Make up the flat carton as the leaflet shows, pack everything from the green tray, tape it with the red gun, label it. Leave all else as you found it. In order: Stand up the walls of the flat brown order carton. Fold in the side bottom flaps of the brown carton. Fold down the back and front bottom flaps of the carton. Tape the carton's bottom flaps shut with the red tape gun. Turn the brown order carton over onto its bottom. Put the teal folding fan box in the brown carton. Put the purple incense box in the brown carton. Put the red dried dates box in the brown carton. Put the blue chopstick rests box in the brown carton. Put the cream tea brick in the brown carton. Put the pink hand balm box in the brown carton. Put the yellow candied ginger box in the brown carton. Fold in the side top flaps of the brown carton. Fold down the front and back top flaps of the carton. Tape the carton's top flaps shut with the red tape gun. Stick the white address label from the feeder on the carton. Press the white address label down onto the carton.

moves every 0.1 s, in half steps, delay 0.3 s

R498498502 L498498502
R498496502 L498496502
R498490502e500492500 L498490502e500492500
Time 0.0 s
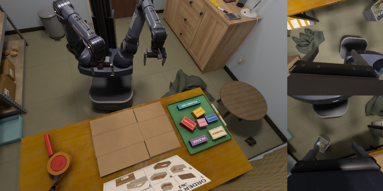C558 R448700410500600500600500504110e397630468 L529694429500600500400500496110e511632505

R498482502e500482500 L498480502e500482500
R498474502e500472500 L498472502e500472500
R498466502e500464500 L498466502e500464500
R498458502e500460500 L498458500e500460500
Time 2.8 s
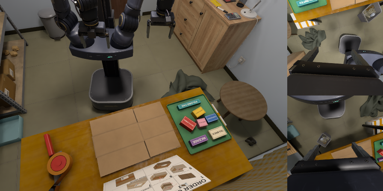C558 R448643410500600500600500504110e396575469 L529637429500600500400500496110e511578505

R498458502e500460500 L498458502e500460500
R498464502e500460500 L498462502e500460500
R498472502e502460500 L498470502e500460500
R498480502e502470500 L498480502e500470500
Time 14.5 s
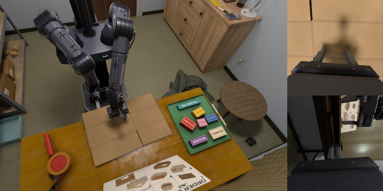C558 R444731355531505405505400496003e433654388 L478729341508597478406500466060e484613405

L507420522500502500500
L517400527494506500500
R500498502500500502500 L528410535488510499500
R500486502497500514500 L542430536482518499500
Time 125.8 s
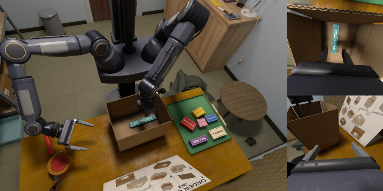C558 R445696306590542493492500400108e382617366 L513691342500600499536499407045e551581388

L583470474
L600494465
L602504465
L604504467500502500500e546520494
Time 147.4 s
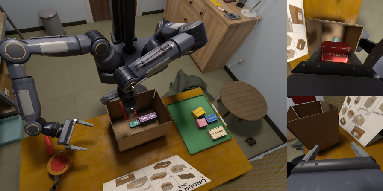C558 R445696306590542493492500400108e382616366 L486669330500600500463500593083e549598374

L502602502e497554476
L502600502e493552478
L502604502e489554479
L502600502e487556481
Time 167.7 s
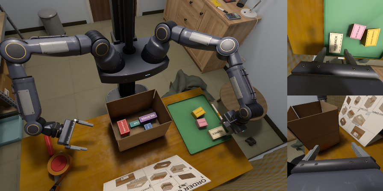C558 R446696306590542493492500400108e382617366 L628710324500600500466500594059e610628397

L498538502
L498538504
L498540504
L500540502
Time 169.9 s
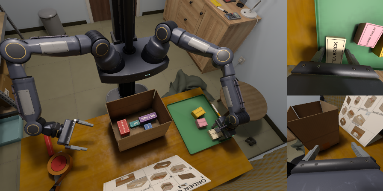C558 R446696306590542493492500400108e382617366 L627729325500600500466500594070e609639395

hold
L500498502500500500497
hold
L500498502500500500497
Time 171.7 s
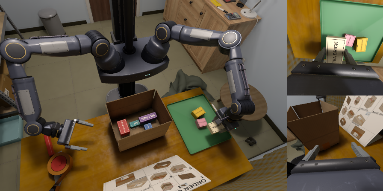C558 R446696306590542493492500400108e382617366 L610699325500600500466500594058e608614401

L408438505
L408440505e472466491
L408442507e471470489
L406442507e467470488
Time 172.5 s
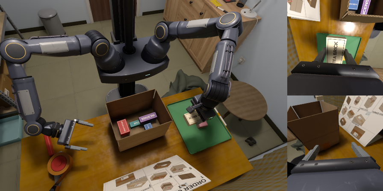C558 R446696306590542493492500400108e382617366 L568673327500600500466500594058e595596398

L394488507
L390492508
L392494506e448504461
L390494506e444508459
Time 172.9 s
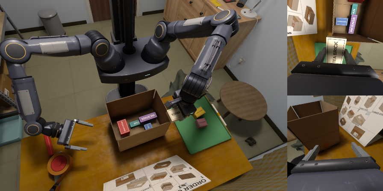C558 R445696306590542493492500400108e382617366 L548668328501600500465501594058e587593394

L390494508
L390494508
L390494508
L392498508
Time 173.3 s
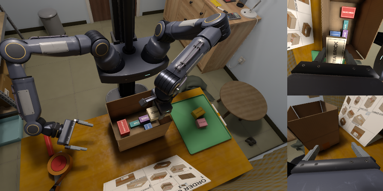C558 R445696306590542493492500400108e382616366 L523667329501600500465500594058e575593386

L394510507e424522468
L404528507
L438560505500498502500
L472590503
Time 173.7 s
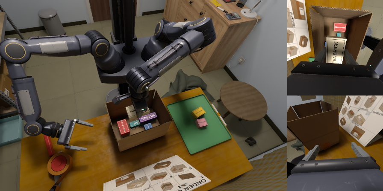C558 R445696306590542493492500400108e382616366 L496667330501600500465500594058e555596377

L494606502
L500608502e493554472
L502606502e491558472
L502606502e489556477
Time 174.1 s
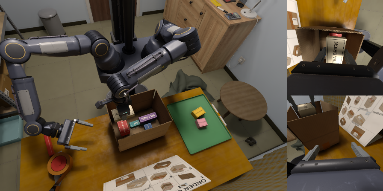C558 R445696306590542493492500400108e382616366 L484680331500600500464500593058e548601372

L502592504e487552481
L502574504e489546485
L502552502
L502534502
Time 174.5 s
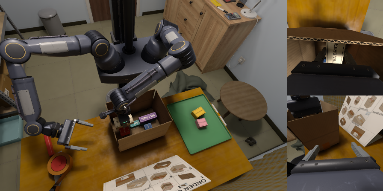C558 R446696306590542493492500400108e382616366 L484707331500600500464500593058e545616366

L500516502
hold
L502498502
hold
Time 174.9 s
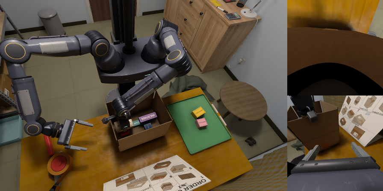C558 R445696306590542493492500400108e382616366 L484718331500600500464500593058e544621365

L502498502500500500513
hold
hold
hold
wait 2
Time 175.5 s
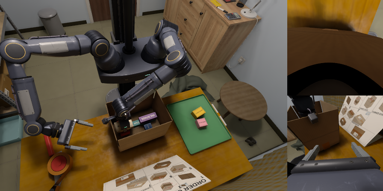C558 R445696306590542493492500400108e382616366 L484718331500600500464500593062e544621365

L500492502
L500454502
L502412502
L502394504
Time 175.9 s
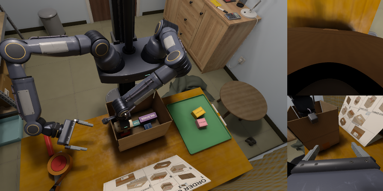C558 R445696306590542493492500400108e382616366 L484717330500600500464500593071e544621365

L500390504e511448519
L498392504e509454520
L502396502e507456522
L514396503500496500500e513454525
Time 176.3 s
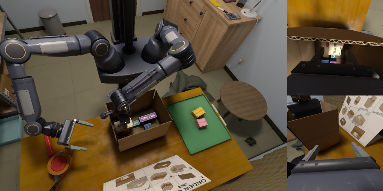C558 R446696306590542493492500400108e382616366 L484699331500600500464500593071e546612368

L532404504500490500500e525456527
L564436507500482500500e547464528
L591468509500474500500e566470531
L603492511500468500500e570476532
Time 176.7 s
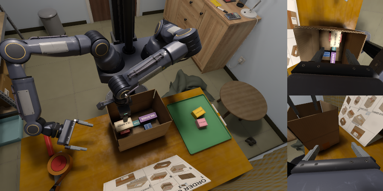C558 R445696306590542493492500400108e382617366 L486676331500600500462500592071e549601373

L609500508500466500500e570478536
L607504510500466500500e566484537
L609504510502466500500
L607504510500468500500
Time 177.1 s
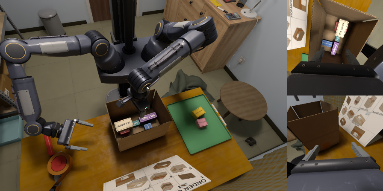C558 R446696306590542493492500400108e382616366 L508670332500600499441500581071e566592382

L609504510500468498500
L607502510500466500500
L605504511500466500500
L607510508500468500500e542500536
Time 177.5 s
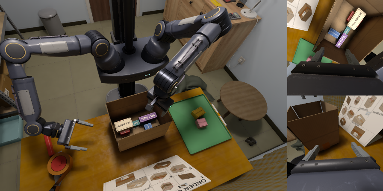C558 R446696306590542493492500400108e382617366 L532672334500600500423500563071e579588392

L605518511500468500500e542506532
L603530509500466500500
L597540509500466500500
L593548509500466500500
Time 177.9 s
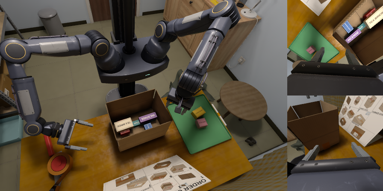C558 R445696306590542493492500400108e382617366 L555674336500600500409500541071e589587401

L587554508500468498500
L587558508500468498500
L587560510500468500500
L589560509500466500500e534538502
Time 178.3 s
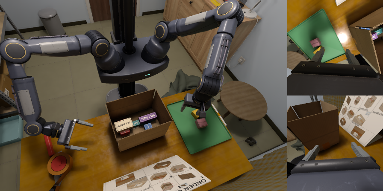C558 R446696306590542493492500400108e382617366 L573683337500600500402500520071e594589404

L585560508500468500500
L581556508498470500500
L572550506498472498500
L546532506500482498500
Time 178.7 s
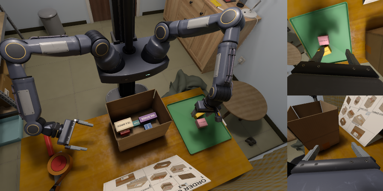C558 R446696306590542493492500400108e382617366 L592696338500600500400500495071e600596405

L524516503500490500500
L508504502
hold
hold
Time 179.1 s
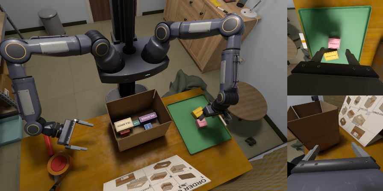C558 R446696306590542493492500400108e382617366 L606706339500600500403500477071e605603404

hold
L500520502500500500509
L500542502
L500550502
L500548502
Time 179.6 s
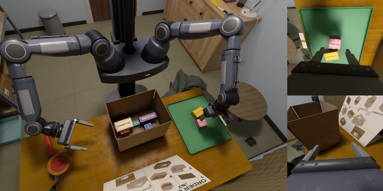C558 R446696306590542493492500400108e382617366 L606707339500600500403500477071e605605404

L500548502
L502548502e507536488
L502548502e507538488
L500546502e503532488
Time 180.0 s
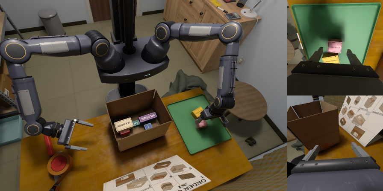C558 R446696306590542493492500400108e382617366 L606718339500600500403500477080e606611400

L498526502e502520492
L500508502
hold
hold
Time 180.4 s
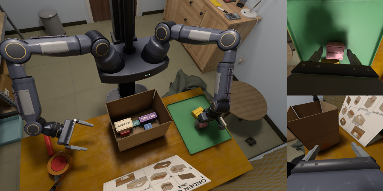C558 R446696306590542493492500400108e382617366 L606728339500600500403500477080e607617398

L500498502500500500497
hold
hold
L500498502500500500497
hold
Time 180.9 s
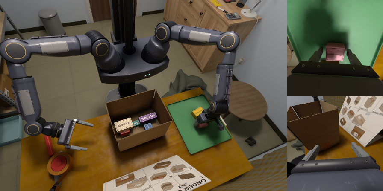C558 R446696306590542493492500400108e382617366 L606729339500600500403500477077e608618398

L500498502498500500497
hold
L500500502500500500497
L500500502
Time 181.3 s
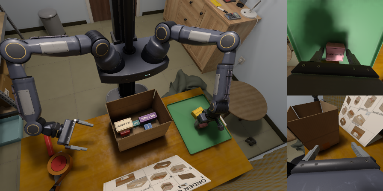C558 R446696306590542493492500400108e382617366 L606729339500600500403500477071e607618398

L500498502500500500497
hold
L500498502500500500497
hold
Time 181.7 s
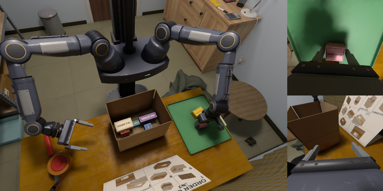C558 R446696306590542493492500400108e382617366 L606729339500600500403500477065e608618398

L500500502500500500497
hold
L500500502500500500497
hold
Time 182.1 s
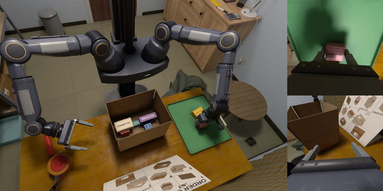C558 R446696306590542493492500400108e382617366 L606729339500600500403500477059e607618398

L500498502500500500497
hold
L500498500500500500497
L500490500
L500452502498500500497
L496410502
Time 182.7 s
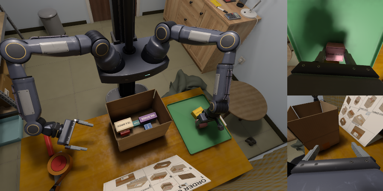C558 R446696306590542493492500400108e382617366 L606729339500600500403500477055e607618398

L478394499500498500500
L460398494
L439412491500498500500
L425426490500496500500e470458500
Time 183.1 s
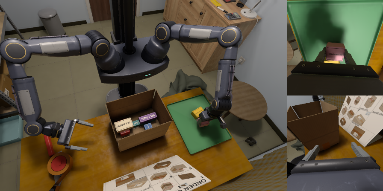C558 R446696306590542493492500400108e382617366 L605716339500600499403500476055e605607402

L417428486e470464496
L419432488502498500500
L417430488500496500500
L417432488500496502500
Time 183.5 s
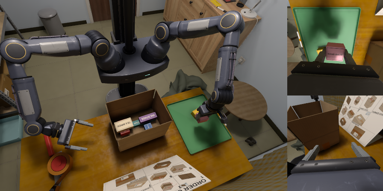C558 R446696306590542493492500400108e382617366 L591697337500600500403500474055e598596403

L417432486500496502500
L417434486
L413442486500498500500
L405448485500496500500
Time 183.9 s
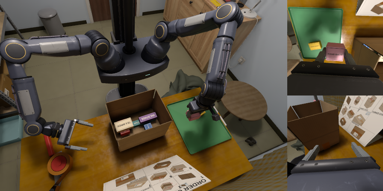C558 R446696306590542493492500400108e382617366 L572682333500600500404500472055e590588402

L399460483500496500500e458498468
L395472483500496500500
L399484483
L393488484500498502500
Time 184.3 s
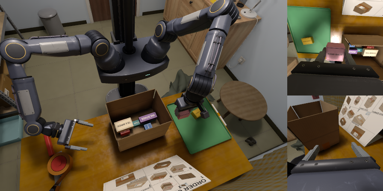C558 R446696306590542493492500400108e382617366 L552670330500600500405500469055e580585397

L393494484500496502500
L393496484498496500500
L397504485498496500500
L405520485e440532457
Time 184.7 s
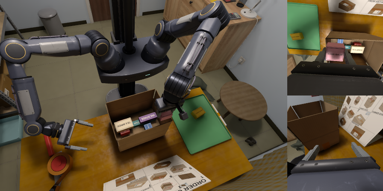C558 R445696306590542493492500400108e382617366 L532667326500600500406500467055e571585390

L433554489
L466586496
L488602501
L498608502
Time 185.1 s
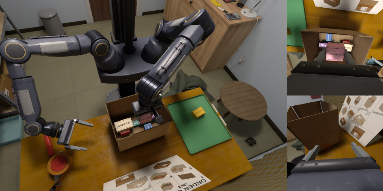C558 R445696306590542493492500400108e382616366 L506670322500600500406500465055e554592379

L502606502
L502606504e494558468
L502606502
L502604502500498500500
